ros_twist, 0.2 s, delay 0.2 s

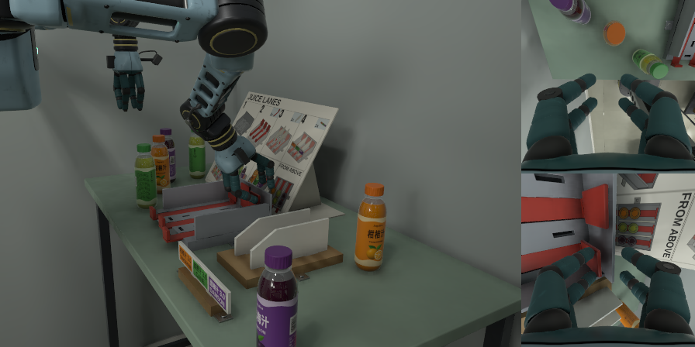R 535 -17 97, 57 0 -82, 82 -1 57, 33, tips 18 -25 131, 19 24 131, -19 24 131, -19 -25 131. L 362 353 248, 0 0 -100, 0 -100 0, 30, tips 19 23 131, 19 -23 131, -19 -23 131, -19 23 131. Base. Camera 63 -836 397, 49 83 -27, 86 -50 1

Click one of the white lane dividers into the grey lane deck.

right_twist: {linear: {x: 0.000, y: 0.000, z: 0.000}, angular: {x: 0.00, y: 0.00, z: 0.00}}
right_gripper: {position: 0.033}
right_thumb: {thumb_x: 0.000, thumb_y: 0.000, thumb_z: 0.000}
right_index: {index_x: 0.000, index_y: 0.000, index_z: 0.000}
right_middle: {middle_x: 0.000, middle_y: 0.000, middle_z: 0.000}
right_ring: {ring_x: 0.000, ring_y: 0.000, ring_z: 0.000}
left_twist: {linear: {x: 0.000, y: 0.000, z: 0.000}, angular: {x: 0.00, y: 0.00, z: 0.00}}
left_gripper: {position: 0.030}
left_thumb: {thumb_x: 0.000, thumb_y: 0.000, thumb_z: 0.000}
left_index: {index_x: 0.000, index_y: 0.000, index_z: 0.000}
left_middle: {middle_x: 0.000, middle_y: 0.000, middle_z: 0.000}
left_ring: {ring_x: 0.000, ring_y: 0.000, ring_z: 0.000}
cmd_vel: {linear: {x: 0.000, y: 0.000}, angular: {z: 0.00}}
